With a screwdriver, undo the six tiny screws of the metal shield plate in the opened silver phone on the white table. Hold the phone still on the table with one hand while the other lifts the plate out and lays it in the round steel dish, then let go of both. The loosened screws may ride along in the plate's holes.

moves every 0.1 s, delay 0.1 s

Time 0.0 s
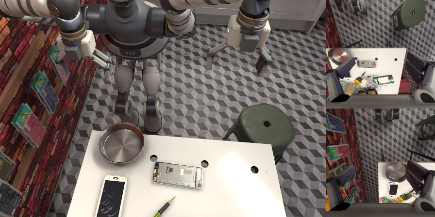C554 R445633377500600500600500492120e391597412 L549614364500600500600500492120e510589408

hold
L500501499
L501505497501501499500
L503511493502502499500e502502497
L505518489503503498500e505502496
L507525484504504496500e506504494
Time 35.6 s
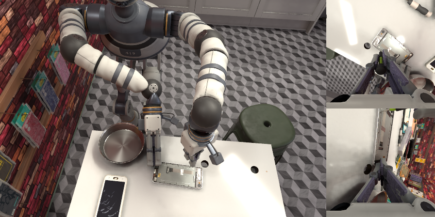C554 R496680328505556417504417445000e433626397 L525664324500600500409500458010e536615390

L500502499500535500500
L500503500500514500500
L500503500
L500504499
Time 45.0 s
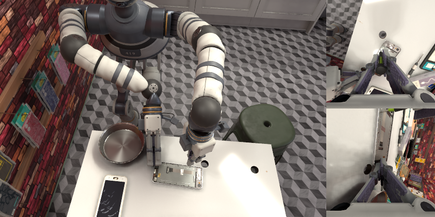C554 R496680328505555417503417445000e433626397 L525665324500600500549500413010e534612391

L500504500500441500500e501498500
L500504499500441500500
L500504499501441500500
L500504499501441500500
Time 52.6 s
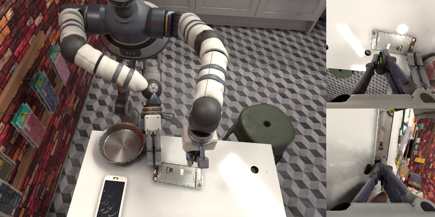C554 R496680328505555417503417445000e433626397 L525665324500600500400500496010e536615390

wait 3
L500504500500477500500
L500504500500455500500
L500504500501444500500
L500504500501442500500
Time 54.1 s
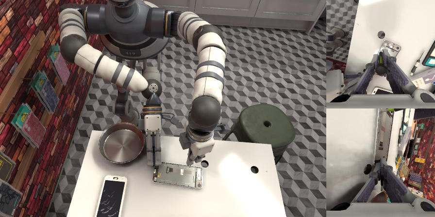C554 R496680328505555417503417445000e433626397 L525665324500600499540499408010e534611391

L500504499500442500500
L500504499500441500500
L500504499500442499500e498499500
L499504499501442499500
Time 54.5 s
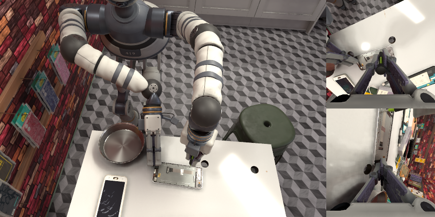C554 R496680328504555417503417445000e433626397 L524665324499600500594501467010e532611391

L500504499501442500500
L500504499500441500500
L500504499500441500500
L500504499501442500500
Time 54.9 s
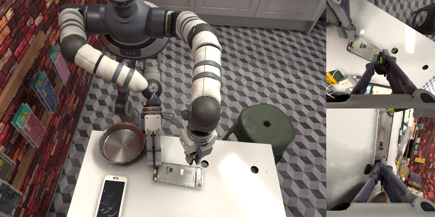C554 R496680328504555417503417445000e433626397 L524665324500600500588501547010e530610391

L501504499501442500500
L500504499501442500500
L500504499501441499500
L501504499501441500500
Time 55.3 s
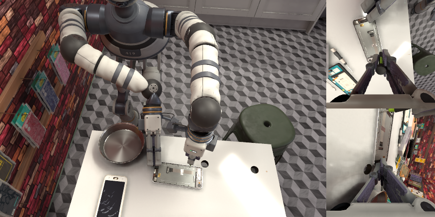C554 R496680328504555417503417445000e433626397 L524665324499600499526501597010e528610391

L501504499501441500500
L501504500501442500500
L501504500501442499500
L500504500501446499500
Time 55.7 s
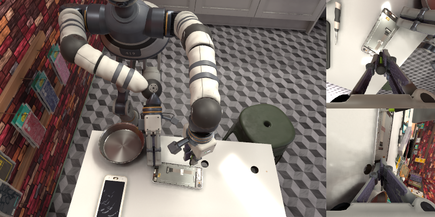C554 R496680328504555417503417445000e433626397 L525665323499600500438500579010e525610391

L500501500501464500500
L500499500500489500500
L500498500500520500500
L499499500500543500500e506501500
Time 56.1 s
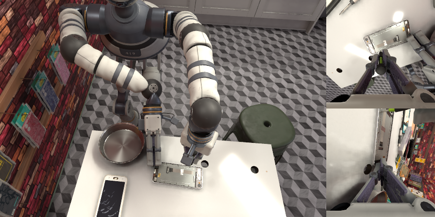C554 R496680328504555417503417445000e433626397 L525664323500600500413500549010e524610391

L499500500500554500500
L500501500500557500500
R500503500 L500500500500558500500
L500501500500558500500
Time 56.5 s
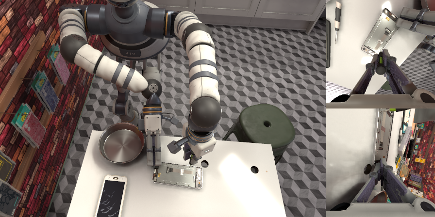C554 R496680328505555417503417445000e433626397 L524664324500600500464500593010e526610391

R500504500 L499500500500558500500
L499500500500558500500
L500500500500558500500
L501501500501557500500
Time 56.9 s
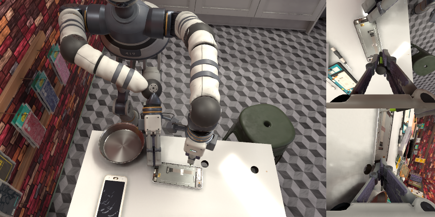C554 R496680328505555417503417445000e433626397 L524664324500600500544500590010e528610391

L500501500500558500500
L500501500500558500500
L500500501500558500500
L501500501500557500500
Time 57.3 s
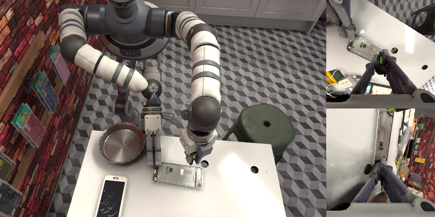C554 R496680328505555417504417445000e433626397 L524664324500600500596500528010e530610391

L501500500500558500500
L501501499500558500500e507504499
L500501499500557500500
L500500500500558500500
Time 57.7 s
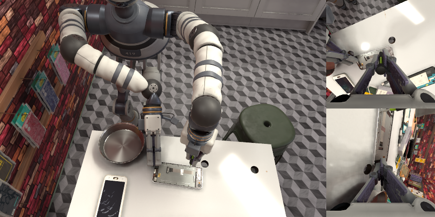C554 R496680328505555417504417445000e433626397 L525664324500600500586500450010e532611391

L501501500500558499500
L501501499500557500500
L501501499500558500500
L500500499500557500500
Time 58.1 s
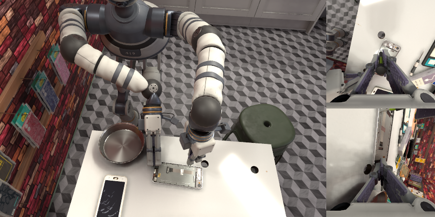C554 R496680328505555417504417445000e433626397 L525664324500600500521500402010e534612391

L500500499500558500500
L500500499500557500500
L501500499500557500500
L500500498500558500500
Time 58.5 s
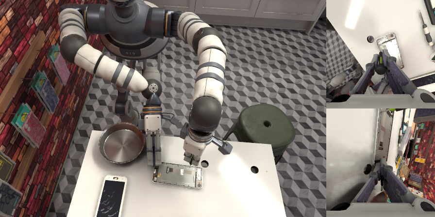C554 R496680328505555417504417445000e433626397 L525664324500600500443500418010e534613390

L500501498500559500500
L499502499500554500500
L500502499500534500500
L500503499500514500500
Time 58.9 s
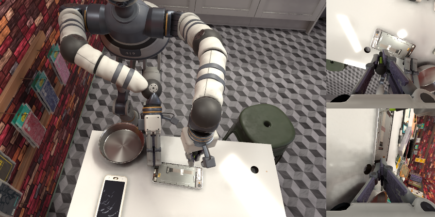C554 R496680328505555417504417445000e433626397 L525664324500600500401500484010e535614390

L500503499
L500504500e505503500
hold
hold
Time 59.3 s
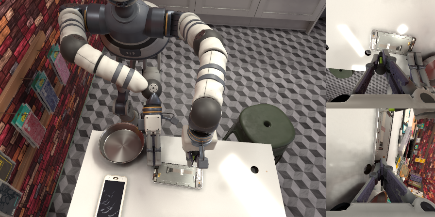C554 R496680328505555417503417445000e433626397 L525665324500600500400500497010e535615390

hold
L500504500501476501500
L500504500500454501500
L500504500500443500500
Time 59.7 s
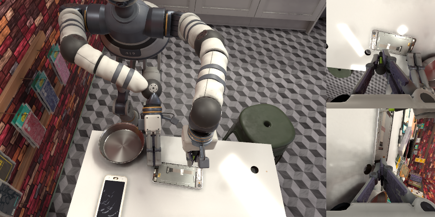C554 R496680328505555417503417445000e433626397 L525665324500600500401500486010e536615390

L500504500501441500500
L500504500501441500500
L500504500500441500500
L499504500500441500500
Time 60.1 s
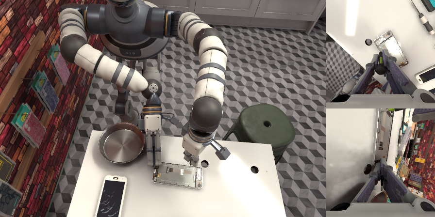C554 R496680328505555417503417445000e433626397 L525665324500600500442500419010e535613390

L500504500500441500500
L499504500501441500500
L499504500501441500500
L499504500501441500500e498500500
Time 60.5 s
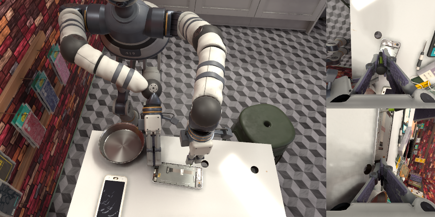C554 R496680328505555417503417445000e433626397 L525665324500600499520500402010e534611391

L499504500500441500500e500499500
L500504499500441500500
L500504499501441500500
L500504499501441500500
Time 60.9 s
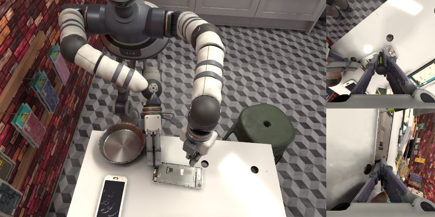C554 R496680328505555417503417445000e433626397 L524665324500600499586500448010e533611391

L500504499500441500500
L500504499500440500500
L500504499501441500500
L500504499501441500500
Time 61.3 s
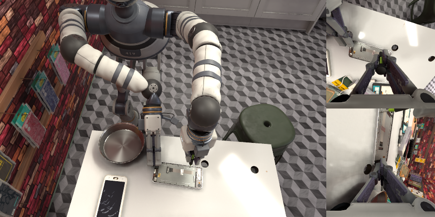C554 R496680328505555417503417445000e433626397 L524665324500600499596501528010e531610392

L500504499501442500500
L500504499501442500500
L500504499501441500500
L500504499501441500500
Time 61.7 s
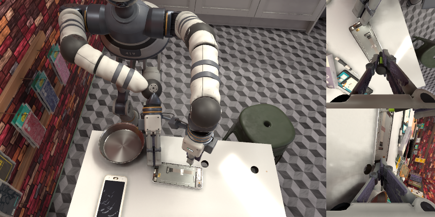C554 R496680328504555417503417445000e433626397 L524665324500600500545501589010e528610391

L500504499501441500500
L500504499501441500500
L501504500500441500500e499498499
L501504500500441500500
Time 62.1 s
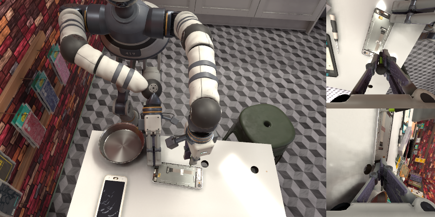C554 R496680328504555417503417445000e433626397 L524665323500600500466500594010e526610391

L501504500501446500500
L500501500501464500500
L500499500501489500500
L500498500500519500500
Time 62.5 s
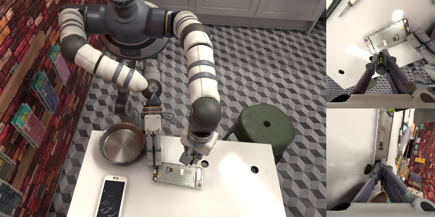C554 R496680328504555417503417445000e433626397 L525664323500600500413500550010e525610391

L500499499500543500500
L499500499500554500500
L499501500500557500500
L499500500500557500500
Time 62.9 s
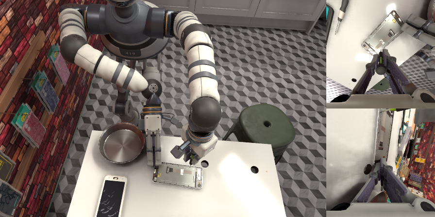C554 R496680328504555417503417445000e433626397 L525664323500600500446500584010e525610391

L499500500500558500500
L500501500500558500500
L500501501500557500500
L500500501500558500500
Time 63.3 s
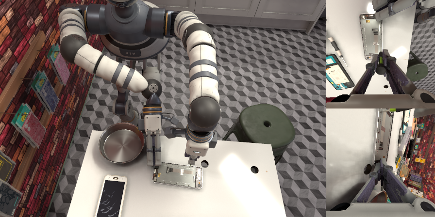C554 R496680328505555417503417445000e433626397 L524664324500600500525500597010e527610391

L500500500501558500500
L500500500501558500500
L500501500500558500500
L500501500500557500500e509501502
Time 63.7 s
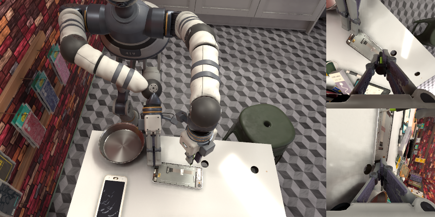C554 R496680328505555417504417445000e433626397 L524664324500600500592500539010e529610391

L501500500500558500500
L501500500500557500500
L501500500500558500500
L501501500500558500500
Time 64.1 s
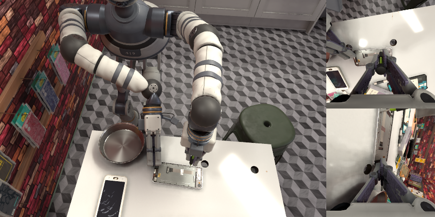C554 R496680328505555417504417445000e433626397 L524664324500600500595500468010e532611391

L501501499500558500500
L501501499500557500500
L501500499500557500500
L501500499500557500500
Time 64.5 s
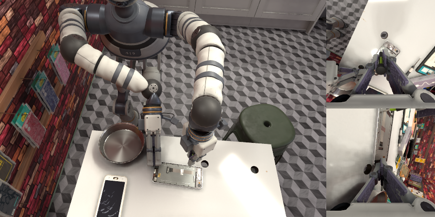C554 R496680328505555417504417445000e433626397 L525664324500600500541500409010e533612391

L500500499500557500500
L500501499500558500500
L500500499500558500500
L500500499500558500500
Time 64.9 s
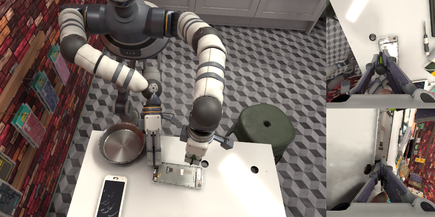C554 R496680328505555417504417445000e433626397 L525664324500600500462500408010e534613390

L500501499500558500500
L500501499500558500500
L500501498500553500500
L500502499500535500500
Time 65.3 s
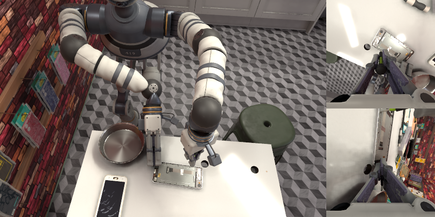C554 R496680328505555417504417445000e433626397 L525664324500600500406500466010e534614390

L500503499
L500503500
L500504500500500500500
hold
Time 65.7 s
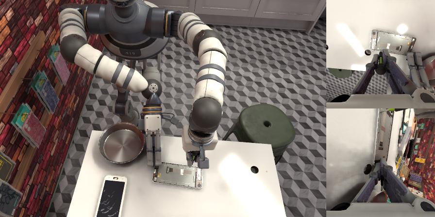C554 R496680328505555417504417445000e433626397 L525664324500600500400500496010e535614390

L500504499
hold
hold
hold
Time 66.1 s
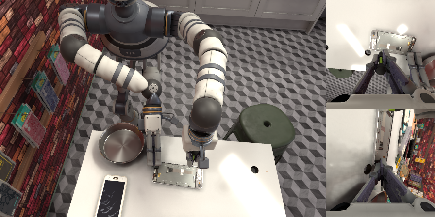C554 R496680328505555417503417445000e433626397 L525665324500600500400500496010e535614390

hold
hold
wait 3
L500504500500477500500e504502500
L500504500500454500500
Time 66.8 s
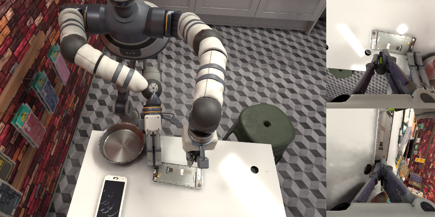C554 R496680328505555417503417445000e433626397 L525665324500600500400500494010e535614390

L500504500500442500500
L500504500500441500500
L500504500500442500500
L500504500500441500500
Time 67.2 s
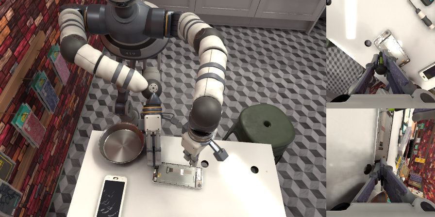C554 R496680328505555417503417445000e433626397 L525664324500600499434500425010e535614390

L500504500501441500500
L500504500501442500500
L500504500501441500500
L499504500500442499500
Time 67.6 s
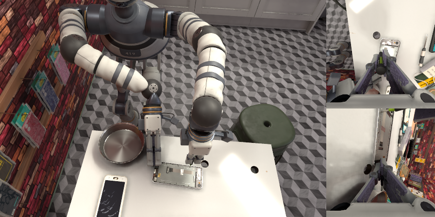C554 R496680328505555417503417445000e433626397 L525664324499600500510500401010e534612391

L499504499501441499500
L499504499501441500500
L500504499500441500500e499499500
L499504500500442500500
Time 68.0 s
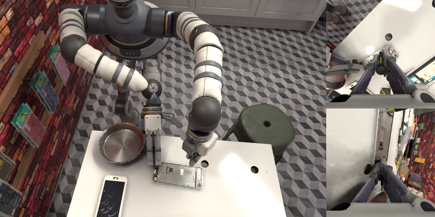C554 R496680328505555417503417445000e433626397 L524664324500600500580500440010e532611391

L500504499501441500500
L500504499501441500500
L499504499501441500500
L500504499500442500500
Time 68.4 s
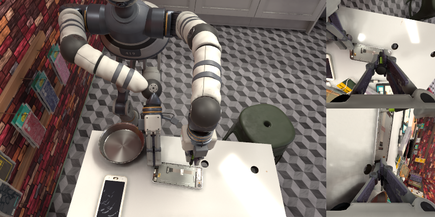C554 R496680328505555417503417445000e433626397 L524664324500600500598500517010e531610391

L500504499501441500500
L500504499501442500500
L500504499501442500500
L500504499501442500500
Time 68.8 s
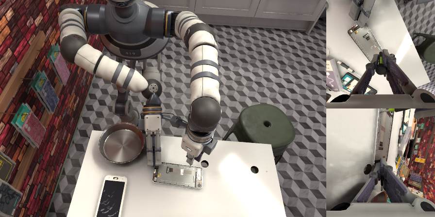C554 R496680328504555417503417445000e433626397 L524664324500600500554500584010e528610391

L500504499501441500500
L500504499501441500500
L500504499500441500500
L501504499500442500500e499499500
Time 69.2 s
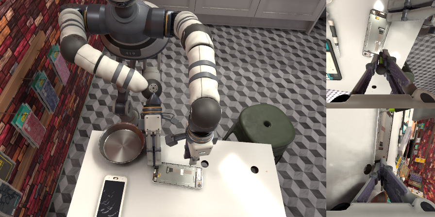C554 R496680328504555417503417445000e433626397 L524664323500600500474500597010e526610391

L501504499501442500500
L501504499501445500500
L500504500500464500500
L500504500
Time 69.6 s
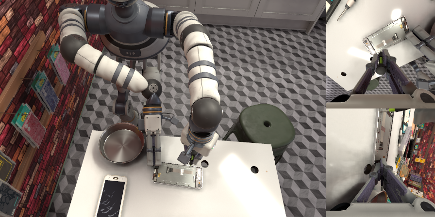C554 R496680328504555417503417445000e433626397 L525664323500600500415500552010e525611391

hold
L500504499501499500500
hold
hold
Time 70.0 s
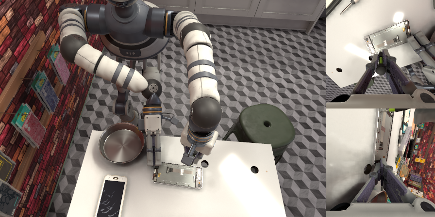C554 R496680328504555417503417445000e433626397 L525664323500600500412500547010e524610391

hold
hold
hold
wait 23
L500502500
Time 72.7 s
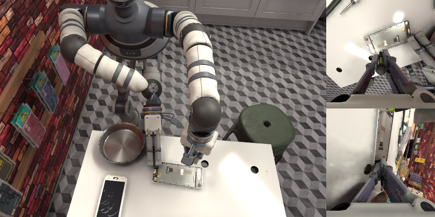C554 R496680328505555417503417445000e433626397 L525664323500600500412500547010e524610391

L500501500
L499501500
L498501500
L497501500
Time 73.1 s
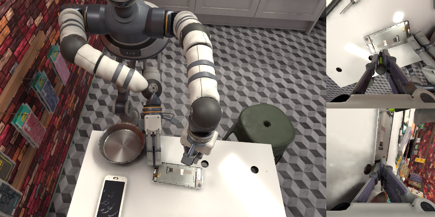C554 R496680328504555417504417445000e433626397 L524664324500600500412500547010e524610391

L497500500
L497497499
L496495500500501500500
L491496501500508500500
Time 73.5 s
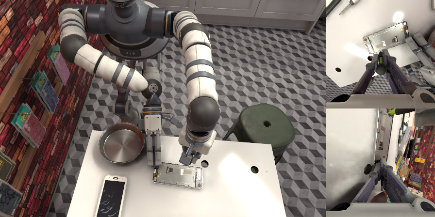C554 R496680328504555417504417445000e433626397 L523664324500600500412500547010e524610391

L487498501500518500500
L489500501500533500500
L494501501500546500500
L498501500500552500500
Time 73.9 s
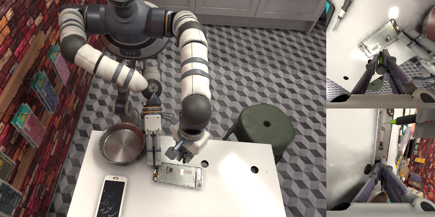C554 R496680328504555417503417445000e433626397 L519663324500600500432500573010e522609392

L498501500500554500500
L498501500500554500500
L498501500500555500500
L498501500501554500500
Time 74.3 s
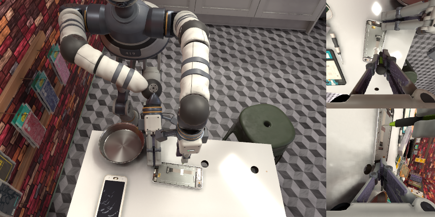C554 R496680328505555417503417445000e433626397 L518663324500600500503500600010e523608392

L498501500501554500500
L499501500500554500500
L499501501500555500500
L498501501500554500500
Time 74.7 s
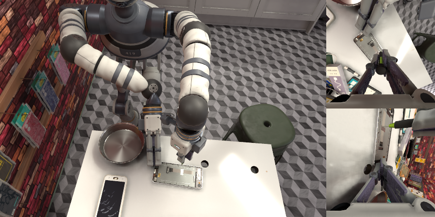C554 R496680328505555417504417445000e433626397 L518663325500600500572500569010e525609392

L498501501500554500500e508500500
L499501501500553500500
L499501500500554500500
L499501500500554500500
